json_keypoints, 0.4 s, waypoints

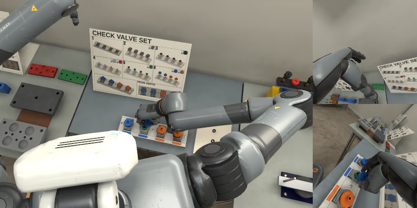R 378 -112 84, -1 0 -100, 40 92 -1, 26, tips 16 24 123, 25 66 125, 6 67 124, -13 42 57. L 624 47 506, 0 0 -100, -100 0 0, 96, tips 17 13 122, 29 -106 123, 6 -107 125, -18 -107 121. Camera 24 -73 1032, 41 -9 -91, -21 -98 0
{"right": {"points": [379.0, -111.4, 203.5, 368.6, -132.7, 83.7, 386.8, -90.9, 83.3], "thumb": [16.0, 24.2, 123.2], "index": [25.2, 65.9, 124.8], "middle": [5.6, 66.5, 124.4], "ring": [-13.5, 42.1, 56.6]}, "left": {"points": [623.9, 47.1, 626.3, 565.9, 47.1, 506.3, 681.9, 47.1, 506.3], "thumb": [16.9, 12.6, 122.0], "index": [29.1, -106.0, 123.5], "middle": [5.6, -106.9, 124.6], "ring": [-18.0, -107.0, 121.0]}}

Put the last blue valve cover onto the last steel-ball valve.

{"right": {"points": [375.7, -96.7, 194.9, 368.6, -110.1, 74.9, 381.4, -82.2, 75.0], "thumb": [21.0, 60.8, 108.2], "index": [23.3, 46.1, 117.8], "middle": [5.6, 48.4, 116.4], "ring": [-13.3, 41.4, 57.1]}, "left": {"points": [624.5, 47.1, 626.1, 566.5, 47.1, 506.1, 682.5, 47.0, 506.1]}}
